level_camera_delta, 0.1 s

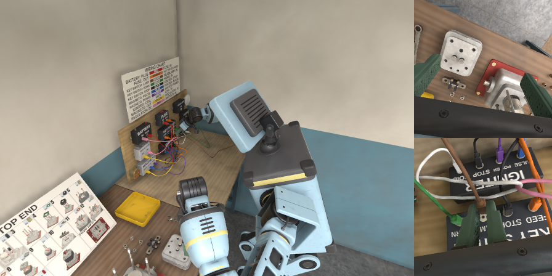R -173 708 1230, -61 76 23, -37 -1 -93, 11. L -25 642 426, 0 100 0, -19 0 -98, 110. Base. Camera 870, 2 52 85, 100 -4 0

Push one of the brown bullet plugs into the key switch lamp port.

R495498508500500502489 L500500500 B500500500
